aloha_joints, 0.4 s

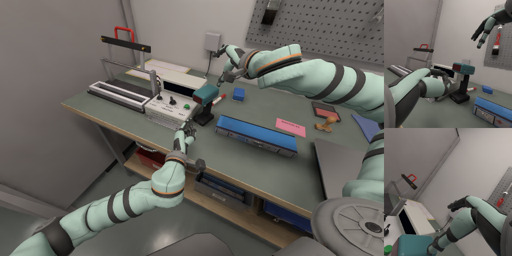R joints 64 92 -33 132 61 -76 107, 531 -268 265, 62 13 -77, 78 -18 60, 81, tips 13 -11 103, 18 87 105, 3 90 105. L joints 52 11 -63 115 -3 -80 144, 432 -170 93, 37 -85 -38, -91 -23 -35, 0, tips 27 -65 79, 24 -92 102, 4 -34 54. Torso joints 221. Camera 153 -32 445, 64 -27 -72, -34 -94 5
[0.907, 0.194, -1.102, 2.002, -0.053, -1.391, 2.509, 0.00, 0.027, -0.065, 0.079, 0.024, -0.092, 0.102, 0.004, -0.034, 0.054, 1.117, 1.603, -0.580, 2.312, 1.060, -1.324, 1.870, 1.00, 0.013, -0.011, 0.103, 0.018, 0.087, 0.105, 0.003, 0.090, 0.105, 0.221]

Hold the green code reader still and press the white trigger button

done
